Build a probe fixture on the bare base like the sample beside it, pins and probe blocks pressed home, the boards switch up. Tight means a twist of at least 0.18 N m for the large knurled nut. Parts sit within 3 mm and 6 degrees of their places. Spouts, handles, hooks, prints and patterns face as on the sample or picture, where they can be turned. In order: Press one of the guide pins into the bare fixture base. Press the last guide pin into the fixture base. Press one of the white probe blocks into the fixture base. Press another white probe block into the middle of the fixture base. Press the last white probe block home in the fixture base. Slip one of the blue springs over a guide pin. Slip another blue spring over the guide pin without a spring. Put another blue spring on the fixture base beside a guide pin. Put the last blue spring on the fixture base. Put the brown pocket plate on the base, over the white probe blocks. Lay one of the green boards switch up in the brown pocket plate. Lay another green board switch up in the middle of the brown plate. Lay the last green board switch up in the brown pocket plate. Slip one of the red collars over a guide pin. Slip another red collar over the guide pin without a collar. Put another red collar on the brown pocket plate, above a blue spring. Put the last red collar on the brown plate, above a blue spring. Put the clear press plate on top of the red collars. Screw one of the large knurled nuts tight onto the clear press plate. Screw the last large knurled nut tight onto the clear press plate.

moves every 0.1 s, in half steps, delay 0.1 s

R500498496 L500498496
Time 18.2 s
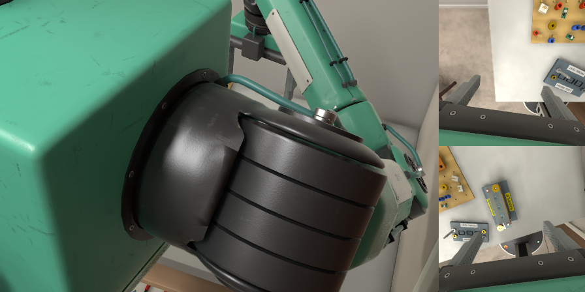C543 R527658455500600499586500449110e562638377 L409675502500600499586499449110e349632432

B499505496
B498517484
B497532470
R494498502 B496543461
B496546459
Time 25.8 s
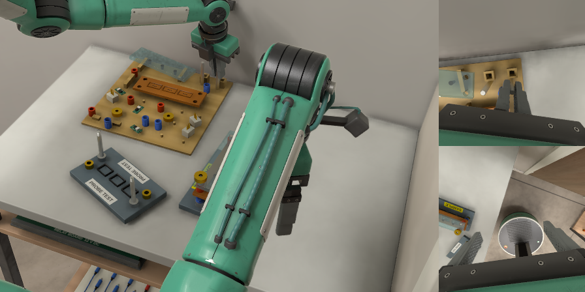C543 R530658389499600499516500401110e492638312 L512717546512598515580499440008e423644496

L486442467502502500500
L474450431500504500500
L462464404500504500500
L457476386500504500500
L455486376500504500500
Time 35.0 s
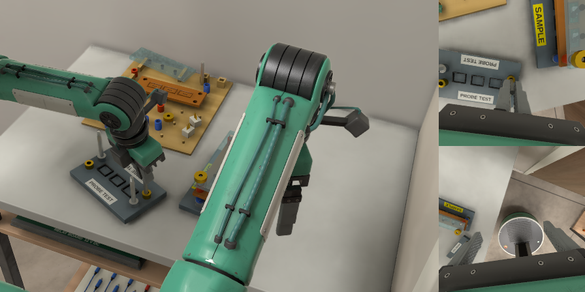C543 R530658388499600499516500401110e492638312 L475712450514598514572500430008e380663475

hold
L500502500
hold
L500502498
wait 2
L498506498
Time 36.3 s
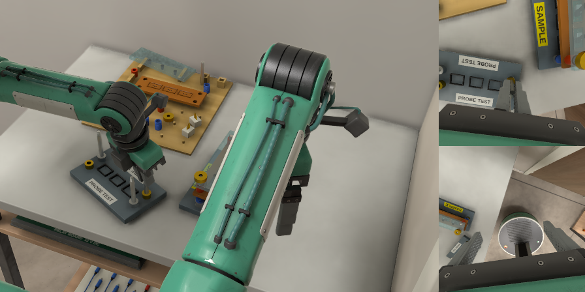C543 R530658388499600499516500401110e492638312 L475714450514598514572500430008e380663474

L498514498e504498504
L498518498
L498524498
hold
L498526498
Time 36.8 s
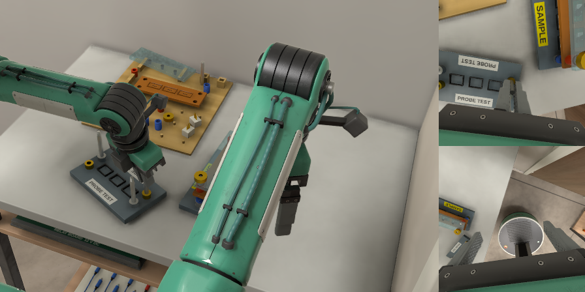C543 R529658388499600500516500401110e492638312 L475715450514598515572500430008e380663475

hold
hold
L498510498
L498496498
L498494498
hold
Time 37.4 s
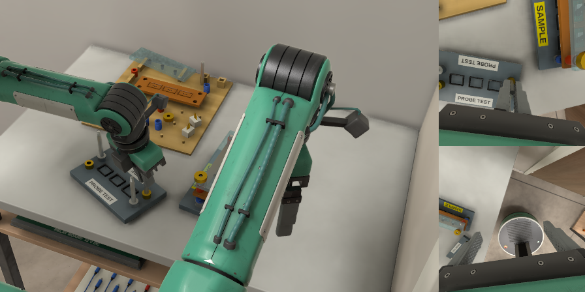C543 R530658388499600499516500401110e492638312 L475715450514598515572500430008e380663475

hold
hold
L498494498500500500510
L498494498500500500507
hold
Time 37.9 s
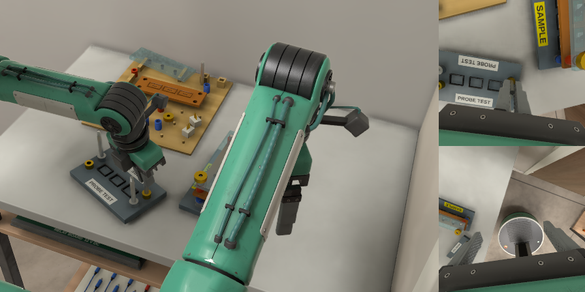C543 R530658388499600499516500401110e492638312 L475715450514598514572500430016e380663475

hold
hold
hold
L498476498
L500450500500500500506
L503426514
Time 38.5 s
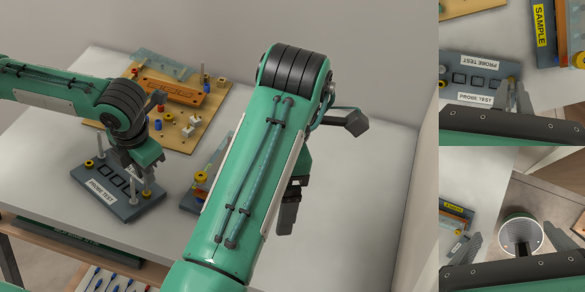C543 R530658389499600499516500401110e492638312 L475711450514598514572500430015e380663475

L508420536500498500500
L516446573500494500500
L526478605500490500500
L529498620500490500500
L529504622500492500500e515472543
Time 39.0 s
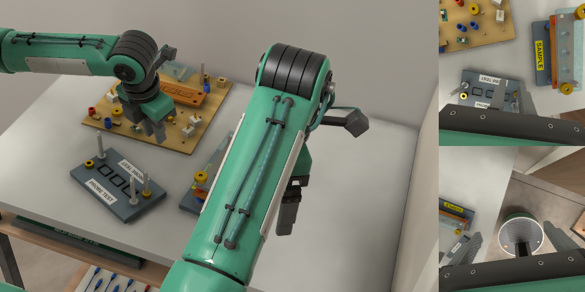C543 R530658388499600499516500401110e492638312 L480698468514598514575499434021e383659483

L529504620502492500500e518472541
L529502622502490500500
L529504620500490500500
L529504620500492498500
L529506620502492498500
